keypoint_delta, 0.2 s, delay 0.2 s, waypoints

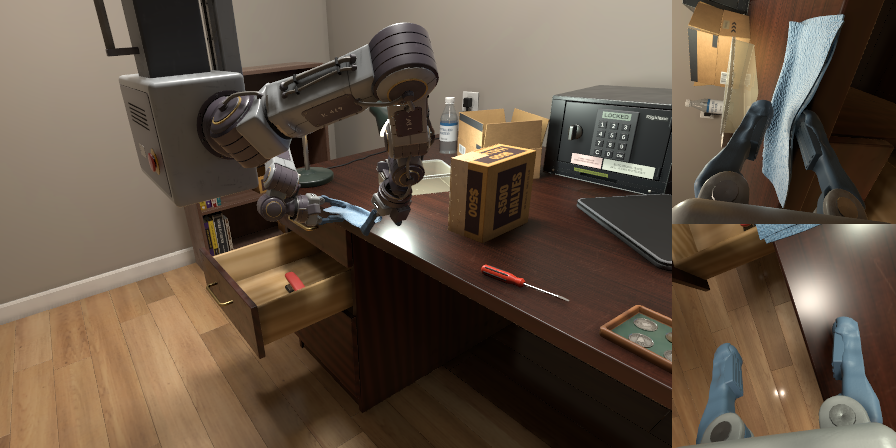R 76 399 884, -24 87 44, 88 0 48, 72. L -19 422 1034, 92 24 30, -21 97 -14, 18. Base. Camera 1194, -3 40 91, 100 7 0

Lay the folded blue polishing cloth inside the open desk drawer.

R499499500502502500502501500 L497511498503485502496520497 B500501500
